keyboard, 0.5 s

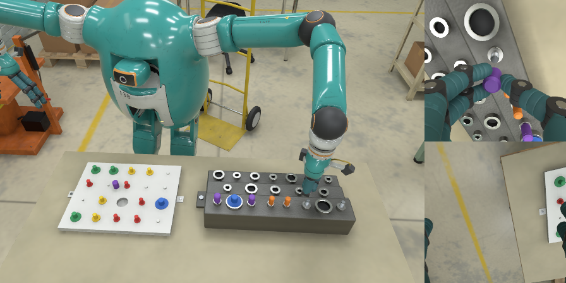R -579 554 774, 0 100 0, 97 0 -23, 126, tips 0 -75 146, 12 74 147, -12 74 147. L 254 668 522, 3 100 4, -48 5 -88, 6, tips 0 12 145, 12 -11 147, -12 -11 146. Base. Camera 830, 0 69 73, 100 0 0

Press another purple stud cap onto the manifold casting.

L> d7 f13 s3 i1 x6
